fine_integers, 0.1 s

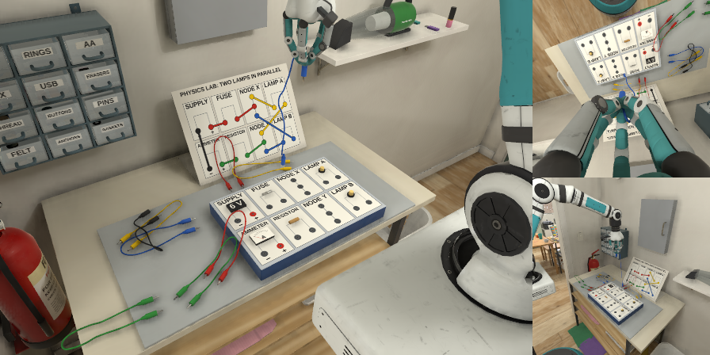R 617 -93 475, 6 -2 -100, 94 34 5, 1, tips 0 -8 146, 8 -3 147, 5 8 147, -4 8 147, -7 -2 147. Base. Camera -42 413 811, 66 -41 -63, -52 -85 1
61689,-9294,47547,17696,25264,320,139,0,-796,14631,821,-308,14683,483,790,14724,-427,776,14700,-743,-249,14738,0,0,0

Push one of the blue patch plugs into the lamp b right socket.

61232,-4579,46940,12484,28527,144,0,0,153,14043,-614,202,13729,-499,-466,13741,119,-182,14078,404,220,14025,-11,11,0
